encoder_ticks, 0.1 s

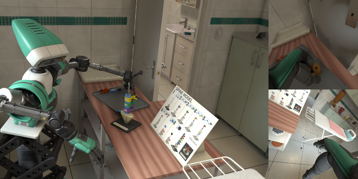R joints 54 133 -49 126 115 -39 2, 371 -456 227, 0 0 -100, 100 0 0, 96, tips 15 -12 123, 21 106 124, 4 106 125, -13 107 122, -28 104 102. L joints 83 64 -83 73 43 -83 129, 584 571 68, 35 10 -93, 28 -96 0, 36, tips 15 -12 125, 15 -82 126, 7 -44 74, -10 -40 66, -21 -39 59. Torso joints 210. Base. Camera 495 -1348 958, 5 91 -41, 100 -2 7
2665,3558,1485,3486,3352,1602,2071,96,15,-12,123,21,106,124,4,106,125,-13,107,122,-28,104,102,2992,2772,1101,2878,2537,1109,3518,36,15,-12,125,15,-82,126,7,-44,74,-10,-40,66,-21,-39,59,210,0,0,2048

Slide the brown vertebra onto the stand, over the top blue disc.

2665,3558,1485,3486,3353,1601,2070,96,15,-12,123,21,106,124,4,106,125,-13,107,122,-28,104,102,2997,2763,1075,2857,2541,1128,3529,37,14,-11,125,15,-82,126,7,-44,74,-10,-40,66,-21,-39,59,210,0,0,2048
